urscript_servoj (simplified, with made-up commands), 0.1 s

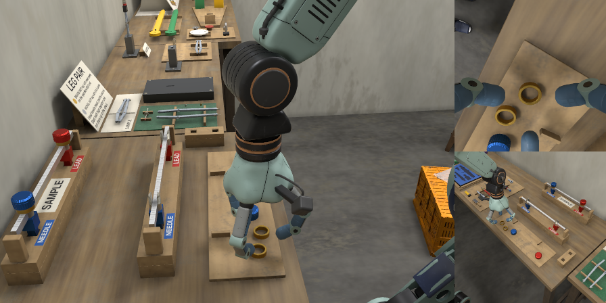R joints -2 27 106 -1 38 15, 457 16 37, 0 -1 -100, 98 -21 0, 52, tips 0 -34 135, 29 17 134, -29 17 134. Torso joints 218. Camera 617 491 477, -21 -84 -50, -97 26 -3
servoj([-0.0359, 0.4633, 1.8486, -0.0188, 0.6583, 0.2584])
rq_move(162)
set_thumb([0.000, -0.034, 0.135])
set_index([0.029, 0.017, 0.134])
set_middle([-0.029, 0.017, 0.134])
set_torso([0.218])

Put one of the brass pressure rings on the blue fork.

servoj([-0.0358, 0.4740, 1.8482, -0.0189, 0.6483, 0.2584])
set_thumb([0.000, -0.034, 0.134])
set_index([0.030, 0.017, 0.135])
set_middle([-0.030, 0.017, 0.135])
